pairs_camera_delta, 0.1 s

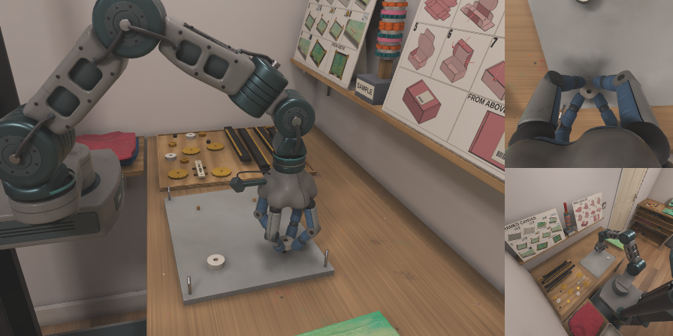R 65 141 795, 0 90 44, 52 -37 77, 28, tips 0 -22 157, 22 0 157, 0 25 157, -24 0 157. Base. Camera 520, 1 -90 -44

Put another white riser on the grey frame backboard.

position x=-2 y=+10 z=+4 grip=-15 thumb thumb_x=+0 thumb_y=+13 thumb_z=-6 index index_x=-22 index_y=+3 index_z=-11 middle middle_x=+0 middle_y=-25 middle_z=-13 ring ring_x=+24 ring_y=+3 ring_z=-12 | base forward=+0 left=+0 turn_left=+0.0
